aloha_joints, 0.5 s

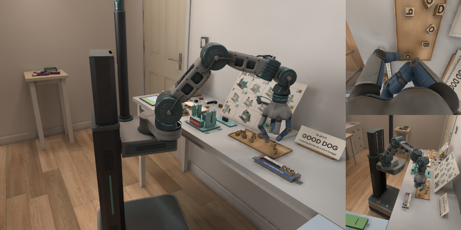R joints 81 -65 31 80 1 69 12, 512 -292 84, 0 -1 -100, 88 -48 0, 25, tips 0 -22 157, -23 0 94, 0 22 158, 16 0 122. Torso joints 498. Base. Camera -178 -1048 528, 28 89 -36, 96 -29 2
[1.418, -1.134, 0.537, 1.404, 0.021, 1.199, 0.201, 0.16, 0.000, -0.022, 0.157, -0.023, 0.000, 0.094, 0.000, 0.022, 0.158, 0.016, 0.000, 0.122, 0.498, 0.000, 0.000, 0.000]

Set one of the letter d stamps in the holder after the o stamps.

[1.267, -1.189, 0.506, 1.453, -0.002, 1.182, 0.999, 0.15, 0.000, -0.022, 0.157, -0.023, 0.000, 0.098, 0.000, 0.022, 0.158, 0.025, 0.000, 0.106, 0.498, 0.000, 0.000, 0.000]
